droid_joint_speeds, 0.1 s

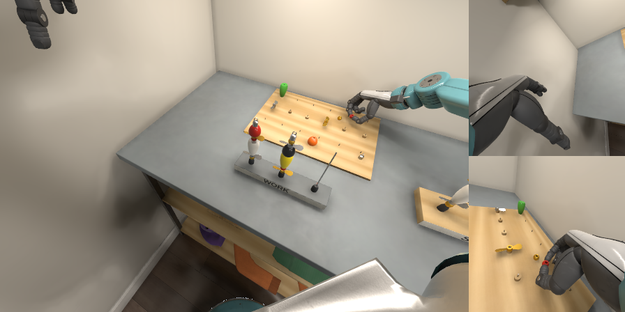R joints 80 75 -94 55 141 -39 -31, 536 -582 877, 12 36 -93, 98 -18 6, 4, tips 17 31 106, 19 56 108, 7 43 74. L joints 118 19 -63 94 70 -115 58, 500 92 1245, 3 14 -99, -100 6 -2, 96, tips 15 12 123, 21 -106 124, 4 -106 125. Torso joints 277. Base. Head -19 50. Camera 153 -25 1326, 60 -21 -77, -33 -95 0

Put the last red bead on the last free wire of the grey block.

[0.41, 0.49, -0.06, 0.95, -0.78, -0.07, 0.77, 1.00, 0.000, 0.000, 0.000, 0.000, 0.000, 0.000, 0.000, 0.000, 0.000, 0.00, 0.00, 0.00, 0.00, 0.00, 0.00, 0.00, 0.00, 0.000, 0.000, 0.000, 0.000, 0.000, 0.000, 0.000, 0.000, 0.000, 0.000, 0.000, 0.000, 0.00, 0.00, 0.00]
